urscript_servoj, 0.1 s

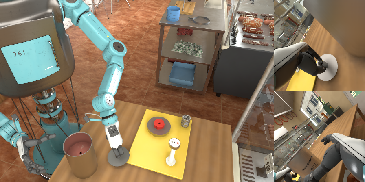R joints -4 10 -17 96 13 3 83, 494 -104 118, 58 81 -3, 81 -58 0, 96, tips 15 -23 117, 21 116 117, 4 117 118. L joints 57 22 -74 71 22 -51 49, 605 122 37, 10 7 -99, -97 21 -8, 8, tips 15 -30 124, 16 -63 125, 6 -44 71. Torso joints 362. Base. Camera 1025 -96 799, -60 45 -67, 60 80 1
servoj([-0.0657, 0.1689, -0.2975, 1.6789, 0.2205, 0.0610, 1.4438]) # right
rq_move(0) # right
set_thumb([0.015, -0.023, 0.117]) # right
set_index([0.021, 0.116, 0.117]) # right
set_middle([0.004, 0.117, 0.118]) # right
servoj([0.9958, 0.3819, -1.2862, 1.2383, 0.3863, -0.8836, 0.8555]) # left
rq_move(233) # left
set_thumb([0.015, -0.030, 0.124]) # left
set_index([0.016, -0.063, 0.125]) # left
set_middle([0.006, -0.044, 0.071]) # left
set_torso([0.362])
set_base([0.000, 0.000, 0.0000])

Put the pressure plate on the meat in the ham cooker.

set_thumb([0.015, -0.023, 0.116]) # right
set_middle([0.004, 0.118, 0.118]) # right
servoj([1.0081, 0.3964, -1.2784, 1.2764, 0.4005, -0.9146, 0.8494]) # left
rq_move(255) # left
set_thumb([0.016, -0.043, 0.120]) # left
set_index([0.018, -0.051, 0.121]) # left
set_middle([0.006, -0.044, 0.069]) # left
